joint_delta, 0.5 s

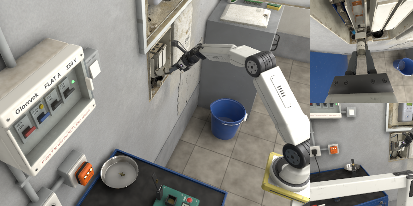R joints 36 48 70 -131 -33 -71, 707 -336 1080, 71 0 -71, 0 -100 0, 21. Camera 293 700 1933, 32 -64 -70, -90 -43 -2

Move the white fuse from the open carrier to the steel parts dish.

R517448562517495470479
